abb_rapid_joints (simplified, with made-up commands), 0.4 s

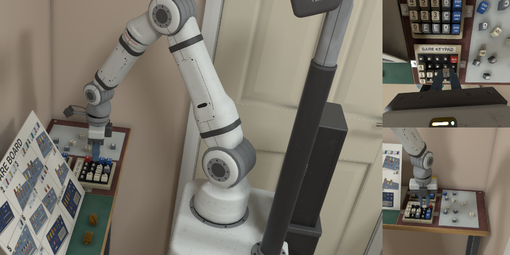R joints 25 28 122 0 30 -36, 462 -184 60, 0 -1 -100, 21 -98 1, 17. Torso joints 535. Base. Camera 120 1109 977, 4 -86 -51, -98 -12 13
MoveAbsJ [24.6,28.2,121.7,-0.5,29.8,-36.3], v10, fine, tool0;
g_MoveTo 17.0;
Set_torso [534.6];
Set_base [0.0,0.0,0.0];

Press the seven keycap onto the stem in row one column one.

MoveAbsJ [15.8,28.4,122.5,0.8,29.0,-22.8], v200, fine, tool0;
g_MoveTo 0.0;
Set_base [0.1,0.0,0.0];
